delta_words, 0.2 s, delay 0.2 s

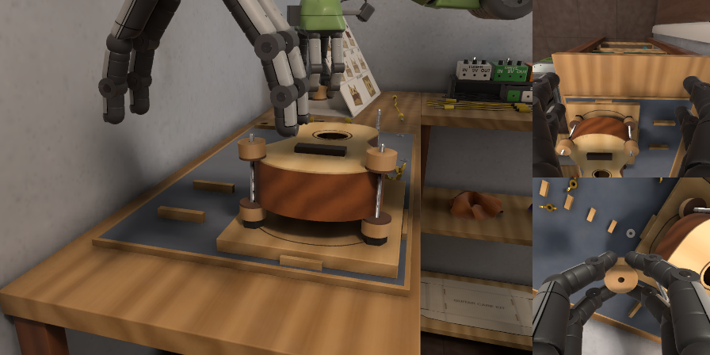R 86 130 789, 1 100 0, 22 0 -98, 7, tips 19 -11 146, 18 12 146, -18 11 146, -18 -12 146. L -48 73 361, 0 100 0, -95 0 30, 126, tips 18 71 147, 18 -71 147, -18 -71 147, -18 71 147. Base. Camera 293, 0 34 94, 100 0 0

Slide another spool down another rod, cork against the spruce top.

R left 45 up 27 near 68 tipaway 0 close 6t499508497i500488495m500489496r500511495 L right 0 close 1t500500500i500500500m500500500r500499500 B500500500
